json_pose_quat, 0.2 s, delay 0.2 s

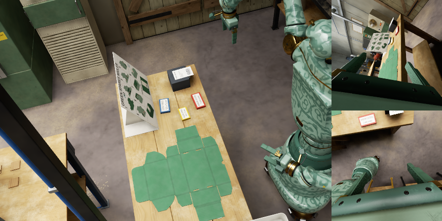R 324 -469 1148, 0 0 -100, 0 -100 0, 110. L 406 127 940, 47 -88 -11, -21 1 -98, 110. Base. Camera 882 823 2316, -7 -63 -78, -95 29 -15
{"right": {"position": [0.324, -0.469, 1.148], "rotation": [0.000, -1.000, 0.000, 0.001], "gripper": 0.110}, "left": {"position": [0.406, 0.127, 0.940], "rotation": [0.103, -0.245, 0.705, -0.658], "gripper": 0.110}, "base": [0.000, 0.000, 0.000]}

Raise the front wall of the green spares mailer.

{"right": {"position": [0.327, -0.460, 1.108], "rotation": [0.054, -0.996, -0.056, -0.035]}}
